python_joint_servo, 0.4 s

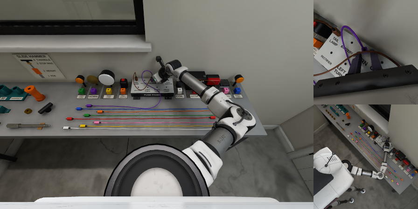R joints 59 74 -92 96 -101 50 171, 856 18 862, 45 45 -77, 71 -71 1, 24. Torso joints 668. Base. Head 0 55. Camera 243 0 1449, 57 0 -82, 0 -100 0
arm.servo_j([1.024, 1.285, -1.606, 1.679, -1.762, 0.881, 2.977])
arm.gripper.move(0.024)
torso.move(0.668)
base.move(0.000, 0.000, 0.000)
head.move(0.000, 0.959)

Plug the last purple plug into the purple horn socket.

arm.servo_j([1.106, 1.381, -1.521, 1.785, -1.577, 1.028, 2.843])
head.move(-0.002, 0.959)
